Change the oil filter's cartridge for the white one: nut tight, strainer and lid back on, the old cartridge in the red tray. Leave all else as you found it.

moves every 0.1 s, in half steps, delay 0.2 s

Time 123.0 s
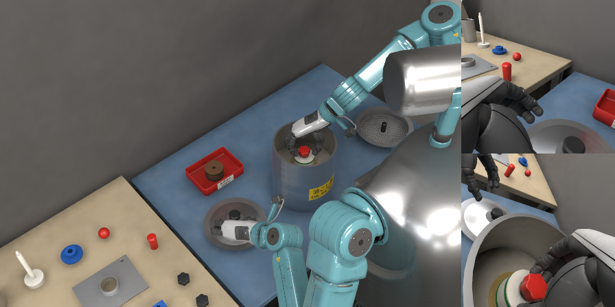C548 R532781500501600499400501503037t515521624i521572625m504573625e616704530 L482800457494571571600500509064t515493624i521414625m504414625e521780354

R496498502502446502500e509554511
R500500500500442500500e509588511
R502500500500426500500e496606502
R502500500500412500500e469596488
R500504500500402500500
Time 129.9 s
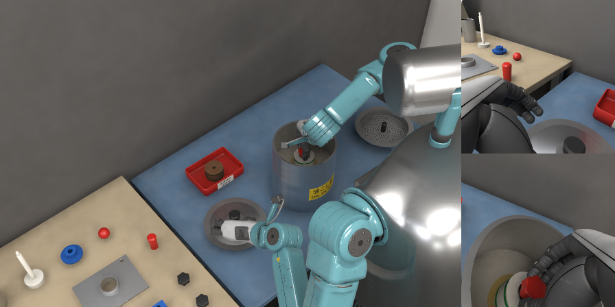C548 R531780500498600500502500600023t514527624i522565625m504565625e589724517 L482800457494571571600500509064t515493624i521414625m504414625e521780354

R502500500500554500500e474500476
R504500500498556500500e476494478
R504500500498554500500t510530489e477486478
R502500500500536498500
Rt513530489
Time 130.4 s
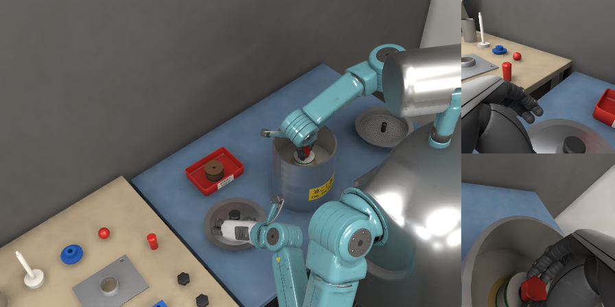C548 R531780500498600501548500587023t510527624i523564625m505566625e581721511 L482800457494571571600500509064t515493624i521414625m504414625e521781354

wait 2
Rt508517496i498490497m500495498
R500498500t501502500i500499500m500499500
R500496500t500499500i500501500m500501500
Rt500499500i500502500m500502500
R500496500t501499500i500502500m500502500
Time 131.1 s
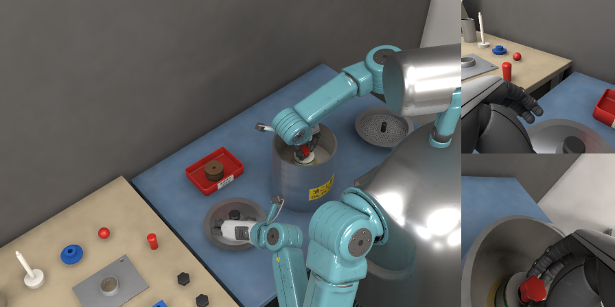C548 R531780500499600501561499579024t508526624i523565625m505565625e579720509 L482800457494571571600500509064t515493624i521414625m504414625e521780354

R500496500500494500500t501498500i500502500m500503500
R500498500498454500500t503494500i500506500m500506500
R500500500498412500500t506495500i499505500m500505500e537486539
R502500500500390500500t505498500
R500500500500386502500
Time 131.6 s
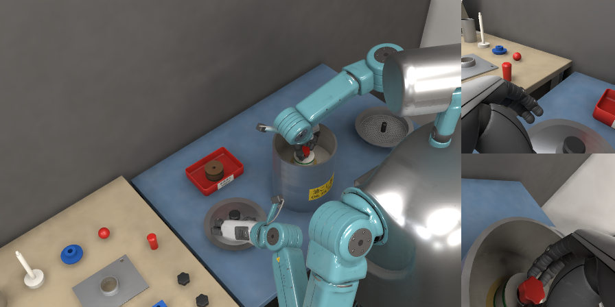C548 R531780500499600501551500586032t509522624i523568625m505569625e580719511 L482800457494571571600500509064t515493624i521414625m504414625e521780354

R500500500500386500500t502501501i499501500e571464551
R502498500500392500500m499500500
R502488500500432500500
R500478500500474500500
R498466500
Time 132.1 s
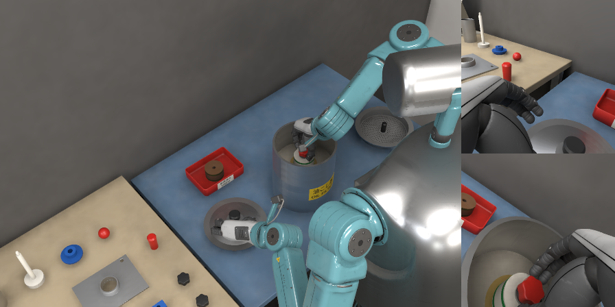C548 R531779500499600500454500589038t514520624i521573625m505573625e597712523 L482800457494571571600500509064t515493624i521414625m504414625e521780354

R500454502
R513436511498500500500e527456508
R528426522
R553444542500496500500
R574472559500492498500
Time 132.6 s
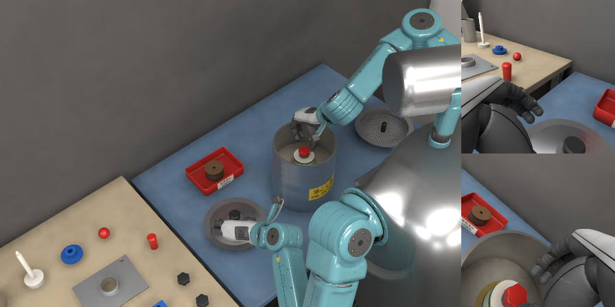C548 R532769501499600499444500583037t515520625i521573625m504573625e603705525 L482800457494571571600500509064t515493624i521414625m504414625e521781354

R585500570500492498500e620500529
R585516570500492500500e623510519
R583530566500492500500e624522511
R582542562500492498500e618530502
R578552562500492498500e605536491
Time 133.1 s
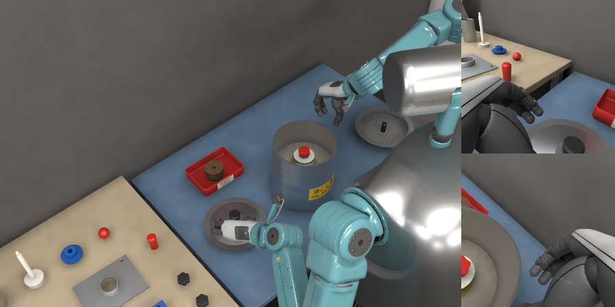C548 R550763515499600499439500579037t515520625i521573625m504573625e630701532 L482800457494570571600500509064t515493624i521414625m504414625e521780354

R574558559500492498500e599538485
R574562557502492500500e594532479
R574564557502492500500e590534472
R572560559500492500500e583530468
R574562557500492498500e571524467
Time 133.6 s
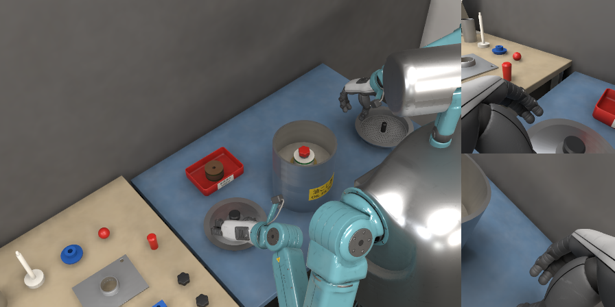C548 R571776531500600500433500574037t515520625i521573625m504573625e658710529 L482800457494571571600500509064t515493624i521414625m504414625e521780354

R574562557500492498500e560518468
R572562557500492500500e548514471
R566558555502492500500
R559550548502494500500
R545538537500496500500
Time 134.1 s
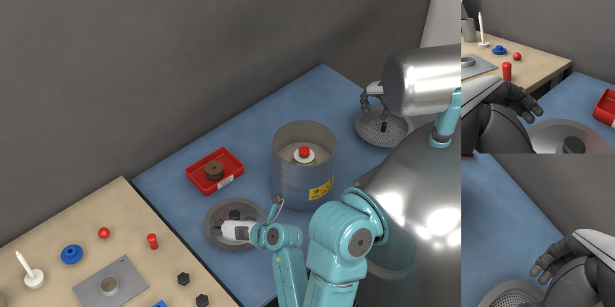C548 R591793546500600500427500569037t515520625i521573625m504573625e676716521 L482800457494571571600500509064t515493624i521414625m504414625e521780354

R532526526500496500500
R517514513
hold
hold
hold
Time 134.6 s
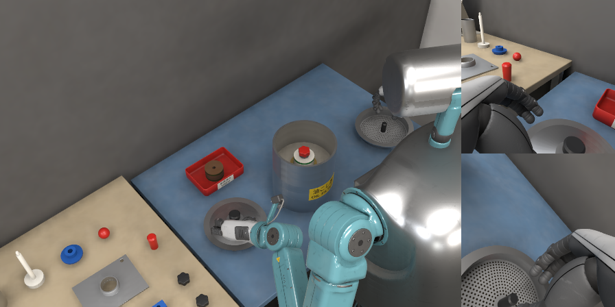C548 R602802555500600500424500565037t515520625i521573625m504573625e680718518 L482800457494571571600500509064t515493624i521414625m504414625e521781354

R498516500t500502500i500498500m500498500
R500534500t501510498i500495499m500497499
R500548502t500504500i500498500m500497500
R500552502t501506499i500497500
R500548500t501514496i499491498m501494498
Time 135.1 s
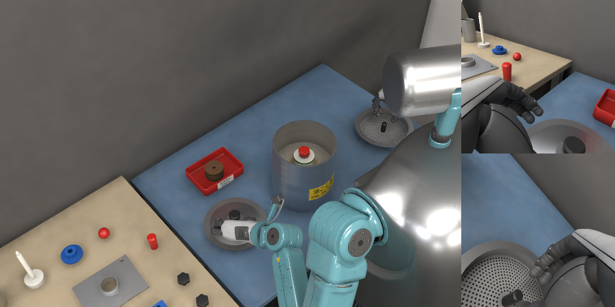C548 R602807555500600500424500565030t515525624i521570625m504571625e679719518 L482800457494571571600500509064t515493624i521414625m504414625e521781354

R500536500t500502500i500499500m500499500
R500520500t499496501
Rt499491502m500502501
Ri500501501
Rt500498500
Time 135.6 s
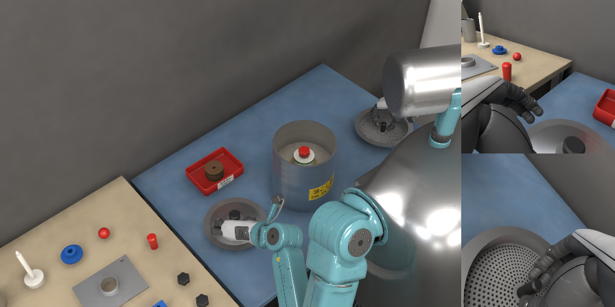C548 R602816555500600500424500565024t515528624i521568625m504568625e675724520 L482800457494571571600500509064t515493624i521414625m504414625e521781354

hold
Rt500506500i500495500m500495500
Rt500505500i500494500
Ri500493500
Rt500504500i500494500m500495500
Rt500504500i500493499m500495500
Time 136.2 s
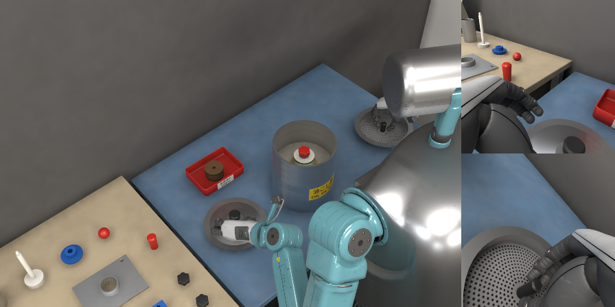C548 R602816555500600501424500565020t515529624i521564626m504564625e675724520 L482800457494571571600500509064t515493624i521414625m504414625e521781354

Ri500498499m500495500
Rt500504500m500495500
Rt500499500m500495500
Rm500495500
Rm500495500
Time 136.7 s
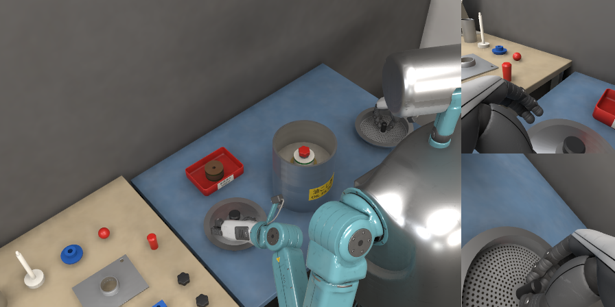C548 R602816555500600501424500565011t515533625i521560625m504558625e675724520 L482800457494571571600500509064t515493624i521414625m504414625e521781354

Rt500502500i499500500m500497500
Rt501507498i500497499m500500499
Rt501512497i500494498m500499498
Rt501508498i500496499
Rt501507498i500495498
R500498502t501507498i499494498
R500490500t501508498
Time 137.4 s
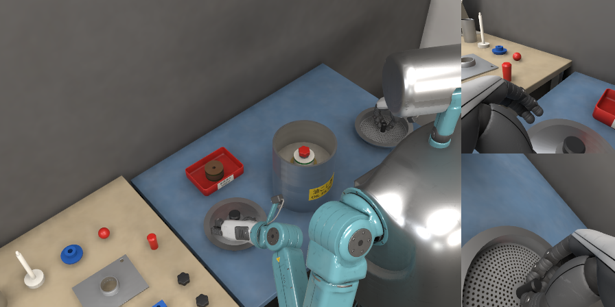C548 R602816555500600501424500565007t515534624i521560625m504553624e675724520 L482800457494571571600500509064t515493624i521414625m504414625e521781354

R500476500
R498454498m500499500
R492430495e517468491
R483412487500496500500t501509497i500492498
R470404476500490500500t501511496i500491497m500498499
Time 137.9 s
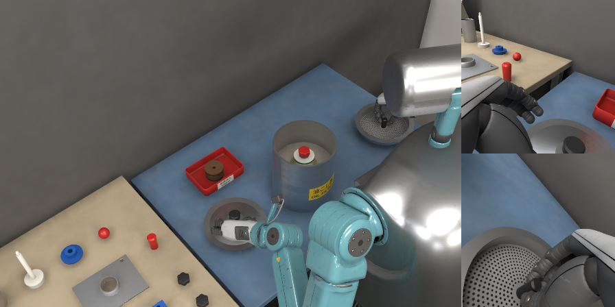C548 R602809555500600501424500565007t515535624i521560625m504553624e677722519 L482800457494571571600500509064t515493624i521414625m504414625e521781354

R456404465498486500500i500490497
R445408456498484500500m500498499
R437414451500484500500i499489497
R437418449500484500500t502511497e469466520
R437418449500482500500e467462520
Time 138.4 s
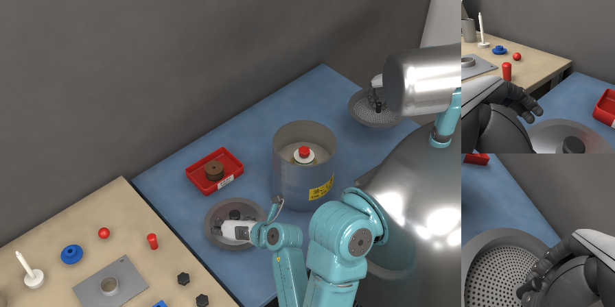C548 R591785547500600500418500557006t514535624i521560625m504552624e679714518 L482800457494571571600500509064t515493624i521414625m504414625e521780354

R437416449500482500500
R434422447500482500500
R428432443498482500500
R422442438498482500500e426458525
R417454434500482500500e416458524
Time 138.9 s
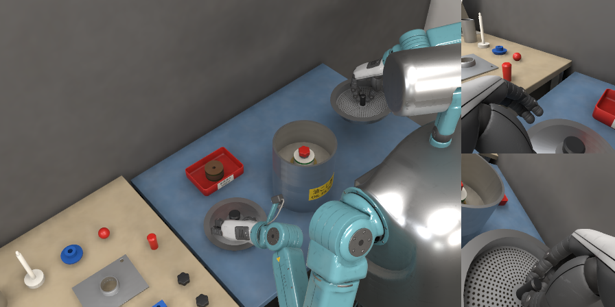C548 R574764534500600501410500543006t514535624i521560626m504552624e670705523 L482800457494571571600500509064t515493624i521414625m504414625e521780354

R415470432500482500500e408460519
R413486430500482502500i499489496m500500501e401472515
R411496429500482502500e399482511
R411498429500482502500e395486505
R415502432500482500500e394490496
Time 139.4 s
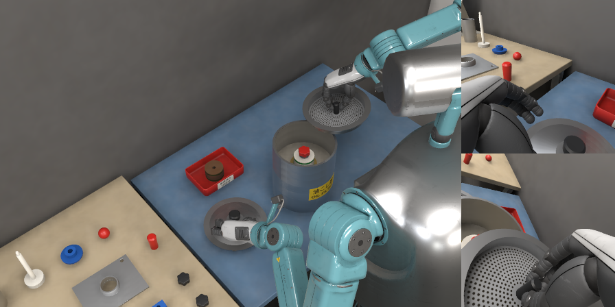C548 R551756516500600501404500528006t514535624i521560626m504552624e647696529 L482800457494571571600500509064t515493624i521414625m504414625e521780354

R420508436500484500500e404498493
R439518452498488502500e426510493
R468528476e460512497
R491528491500498502500e486514501
hold
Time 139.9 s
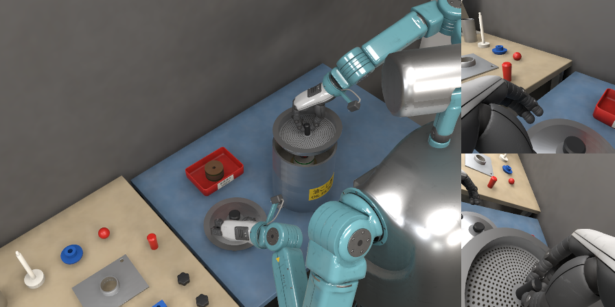C548 R532759501500600500401500515006t514535624i521560626m504552625e621694529 L482800457494571571600500509064t515493624i521414625m504414625e521780354

hold
hold
R502500500500500502500
R502502500501500510500
R504504500501500516500
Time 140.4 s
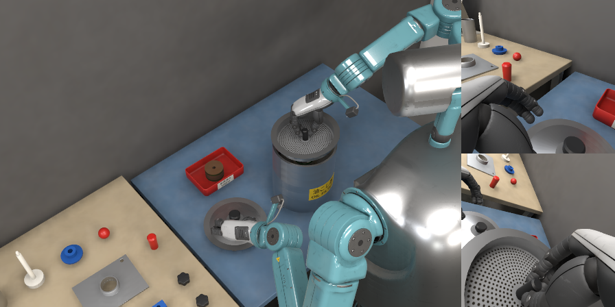C548 R531762500500600500401500514006t514535624i521560626m504552625e619696529 L482800457494571571600500509064t515493624i521414625m504414625e521780354

R504506500499500512500
R502508498
R500510498500500502500
R500510500
R500510500t503511497i500488495
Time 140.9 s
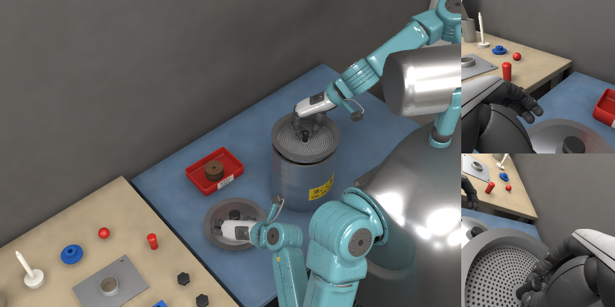C548 R532764500491600500401492514006t514535624i521560626m504552625e622700531 L482800457494571571600500509064t515493624i521414625m504414625e521780354

R500510500
R500510500
R500510500
R500510500
R500512500
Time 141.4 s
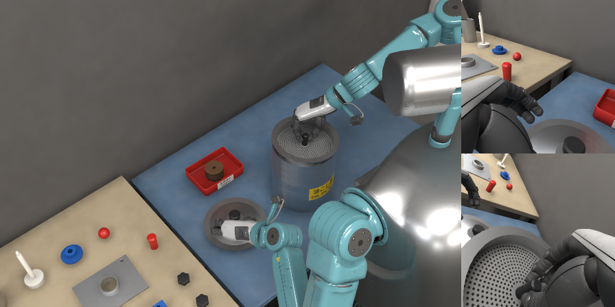C548 R531767500491600500401491514006t514534624i522559625m504552625e622702531 L482800457494571571600500509064t515493624i521414625m504414625e521780354

R500512500
R500510498
R500510500
R502508500
R502504500
